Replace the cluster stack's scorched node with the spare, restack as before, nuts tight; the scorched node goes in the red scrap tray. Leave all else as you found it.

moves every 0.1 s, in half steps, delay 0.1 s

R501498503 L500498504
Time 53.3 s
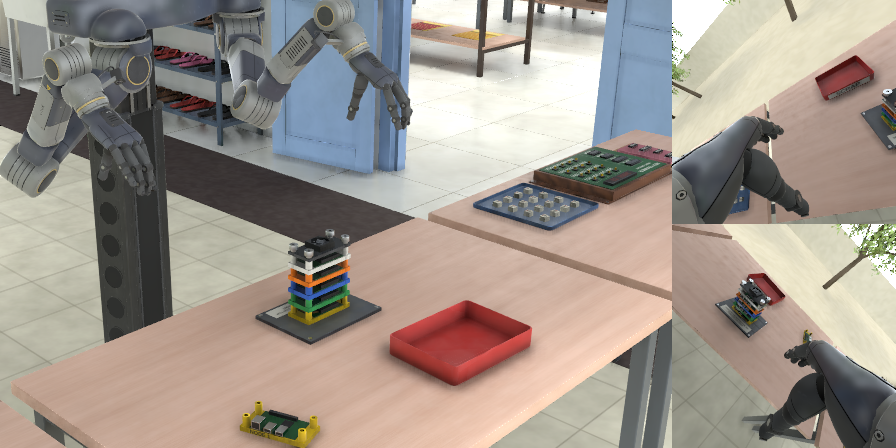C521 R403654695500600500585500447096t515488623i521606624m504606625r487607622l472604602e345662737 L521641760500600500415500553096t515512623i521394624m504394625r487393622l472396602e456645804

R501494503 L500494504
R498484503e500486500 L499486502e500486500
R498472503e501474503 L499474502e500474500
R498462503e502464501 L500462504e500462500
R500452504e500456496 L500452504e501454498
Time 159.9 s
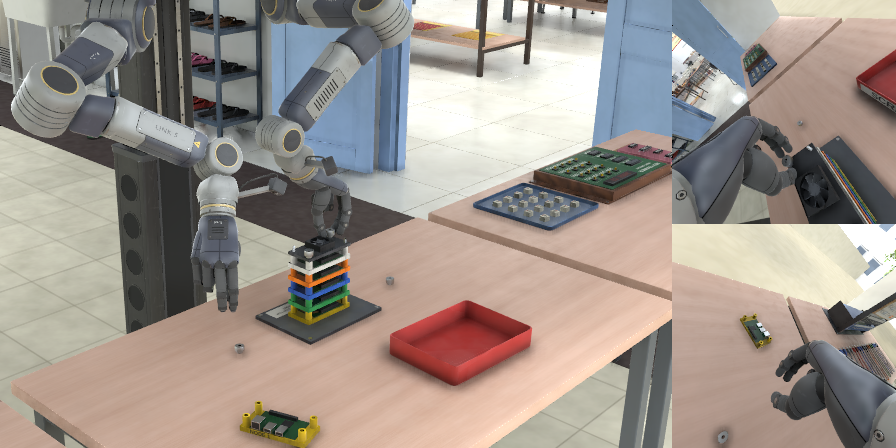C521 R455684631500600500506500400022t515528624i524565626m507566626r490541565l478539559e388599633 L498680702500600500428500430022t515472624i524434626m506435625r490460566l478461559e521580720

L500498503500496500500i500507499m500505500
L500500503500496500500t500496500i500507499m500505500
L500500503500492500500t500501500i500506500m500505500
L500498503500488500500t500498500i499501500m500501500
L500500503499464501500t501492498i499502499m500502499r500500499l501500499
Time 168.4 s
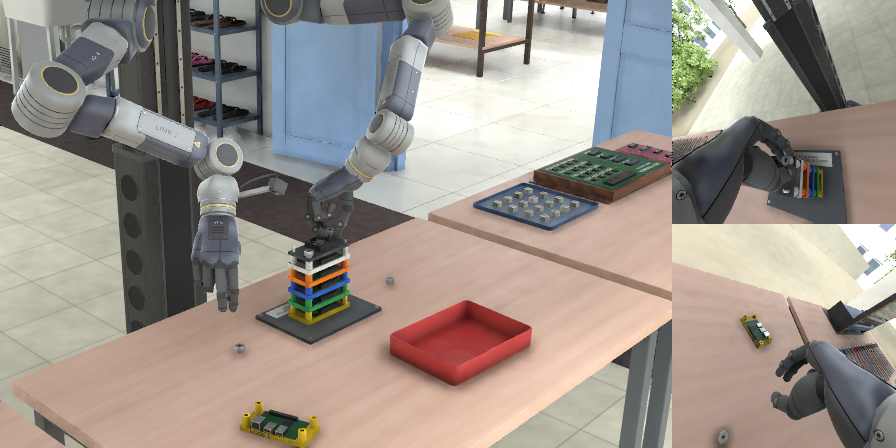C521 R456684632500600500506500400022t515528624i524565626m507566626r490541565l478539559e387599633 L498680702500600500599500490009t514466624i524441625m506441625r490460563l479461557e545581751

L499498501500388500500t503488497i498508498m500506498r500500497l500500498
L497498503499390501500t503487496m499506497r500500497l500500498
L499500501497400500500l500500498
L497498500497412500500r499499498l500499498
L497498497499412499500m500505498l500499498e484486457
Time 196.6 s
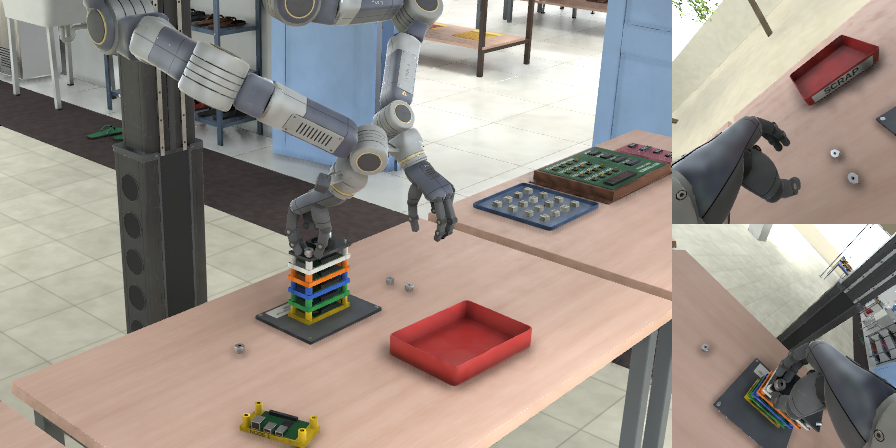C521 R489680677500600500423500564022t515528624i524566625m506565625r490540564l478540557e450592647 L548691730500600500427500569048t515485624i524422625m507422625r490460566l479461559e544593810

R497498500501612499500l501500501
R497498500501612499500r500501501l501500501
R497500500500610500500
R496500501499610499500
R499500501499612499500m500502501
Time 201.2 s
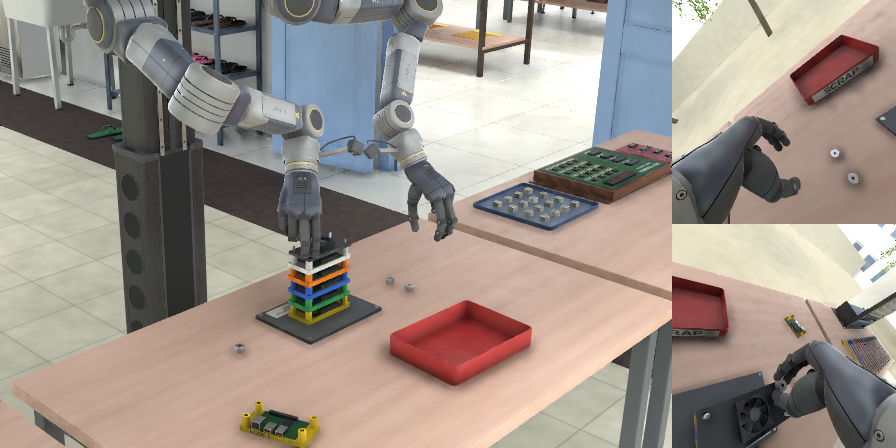C521 R489680677501600500504500400011t515532624i524557626m507559626r490540566l479539559e446601647 L548691730500600500427500569048t515485624i524422625m507422625r490460566l479461559e544593810

R500498500500408500500
R499498499499392499500r500500497e458426460
R497498500500388500500t500511497i499497499r500500497l501501498
R499498499500388500500t500512496m500494497l501501498e419446456
R499498499500388500500t500513496i499496499r500500497l500501498
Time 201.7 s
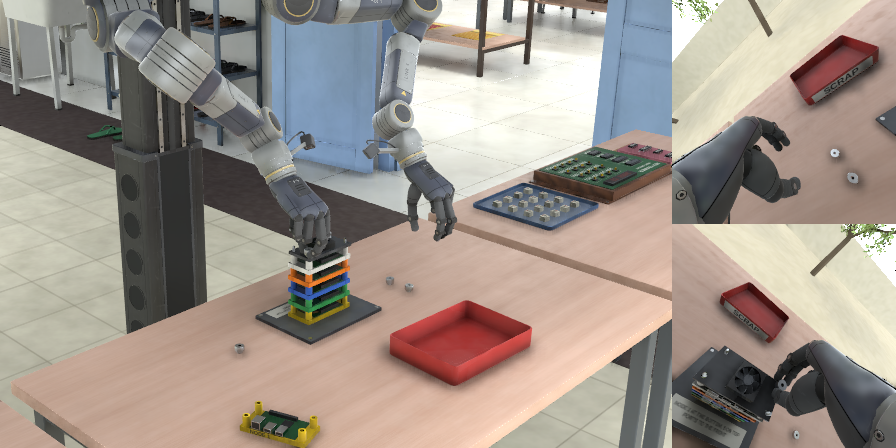C521 R489680678500600500581500441009t516533624i524557625m506558626r490540561l479540555e437586638 L548691730500600500427500569048t515485624i524422625m507422625r490460566l479461559e544593810

R499498499500388497500t499514496i499495499r500500497l500500498
R501498499500388497500i499495498l500500498
R501498499500388500500r500501498l500501498 L499500501
R501498499500388500500
R503498500500390500500e534486515
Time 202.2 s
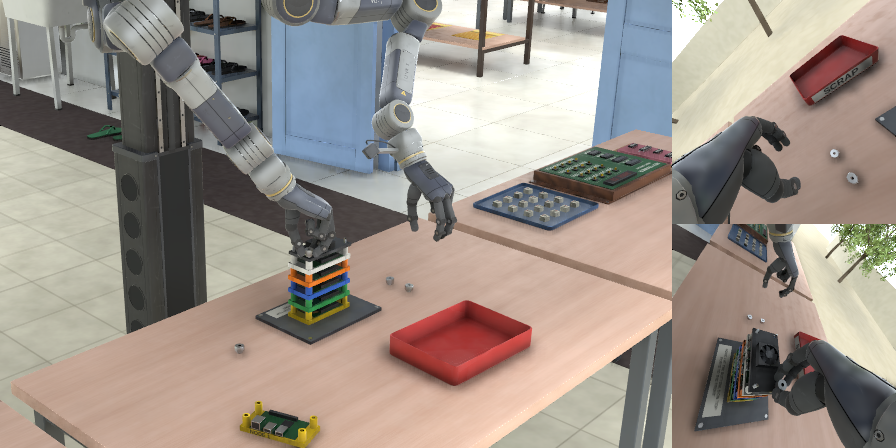C521 R488680678500600499591500542008t516534624i524557625m506558625r490541558l479541552e426570634 L548691730500600500427500569048t515485624i524422625m507422625r490460566l479461559e544593810

R503498500501390499500t498513496r499501499l500501499
R503498503501388499500e524550502
R503498503500388500500e518578499
R503498500499390501500r500501499e545572515
R503498500499390501500e565556532 Le500502497
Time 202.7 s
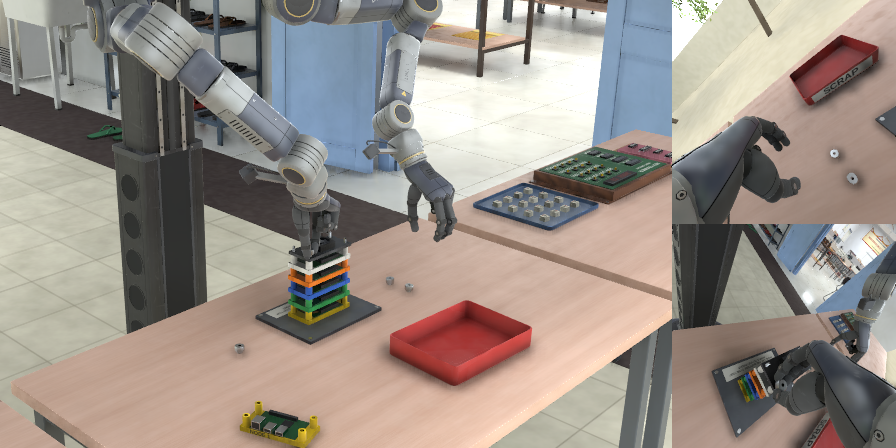C521 R488680677501600500507500600009t514534624i524557625m506559625r490542557l478542551e433576636 L548691730500600500427500569048t515485624i524422625m507422625r490460566l479461559e544593810

R503498503500390500500
R501500504500392500500
R501500504500404500500
R501498504499424501500
R501496504500458500500
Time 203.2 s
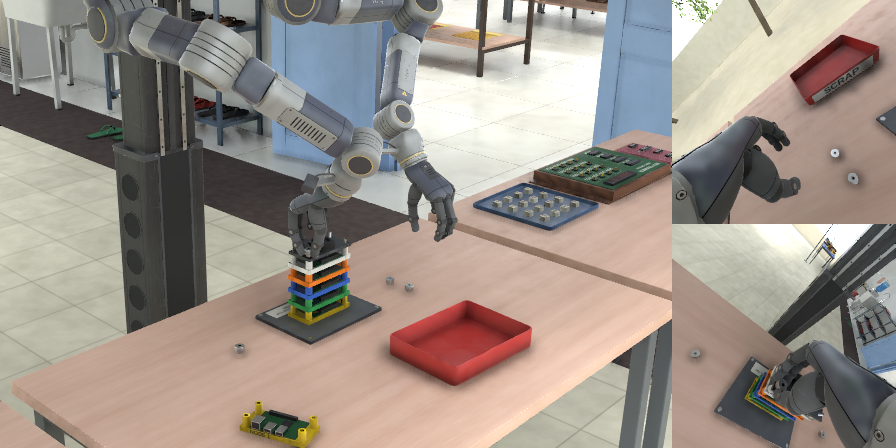C521 R488680677501600500426501567008t513534624i524557625m506559626r490542556l478542551e451584647 L548691730500600500427500569048t515485624i524422625m507422625r490460566l479461559e544593810

R500494503
R499494504500500500500
R499494504
hold
hold
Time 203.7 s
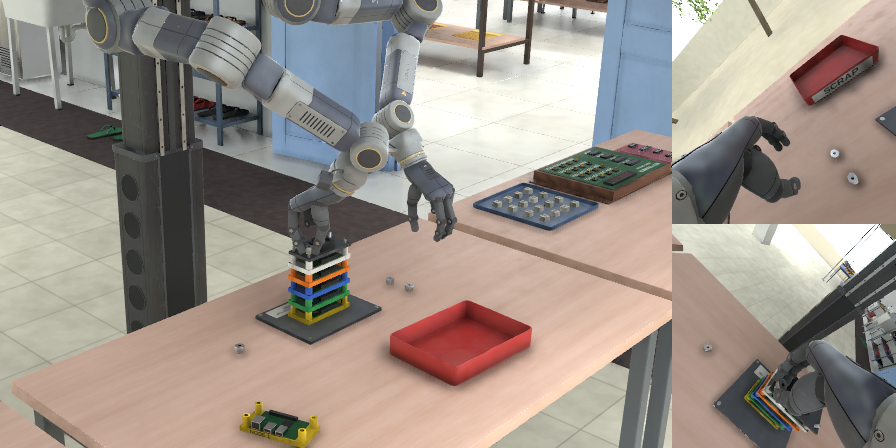C521 R488679677500600500415500552009t514534624i524557625m506559626r490542556l478542551e454584650 L548691730500600500427500569048t515485624i524422625m507422625r490460566l479461559e544593810

hold
R499494501501518499500
R499490501501540499500
R497490503501564499500
R497494500500584500500t501511496i499497499
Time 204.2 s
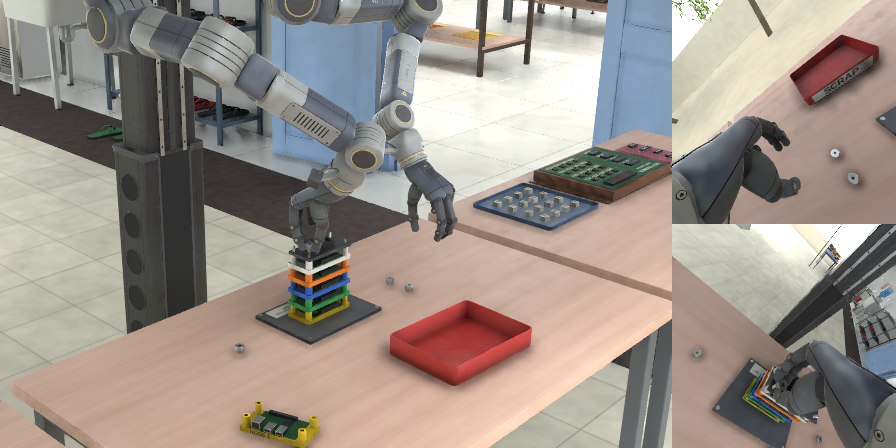C521 R489678678500600500427500569008t513534624i524557625m506559626r490542556l478542551e452583648 L548691730500600500427500569048t515485624i524422625m507422625r490460566l479461559e544593810

R496496499500594500500
R496496499500598500500t502513496i499495499m500492497
R497496500501600499500
R497496500501600499500
R497498500500600500500
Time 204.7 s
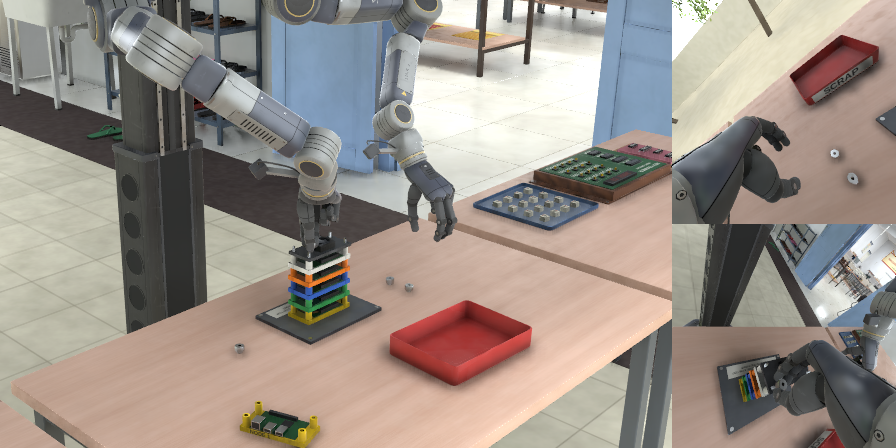C521 R489677678500600500500500600008t514535624i524557625m506559626r490542556l478542551e433581636 L548691730500600500427500569048t515485624i524422625m507422625r490460566l479461559e544593810

R497498500500600500500
R499496501500600497500
R500496503500598497500
R501496501501586499500
R503496500500574500500
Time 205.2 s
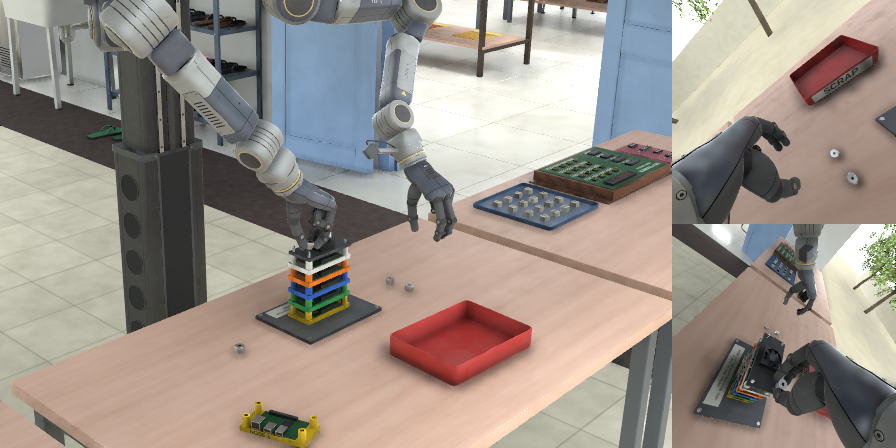C521 R488676678500600500581500559008t514535624i524557625m506559626r490542556l478542551e424567634 L548691730500600500427500569048t515485624i524422625m507422625r490460566l479461559e544593810

R501496499499570499500e544474525
R501494499499576499500e528504512
R496494499499584499500e513534496
R496492499499576499500e495558483
R494490497499562501500e482568479 L493498498
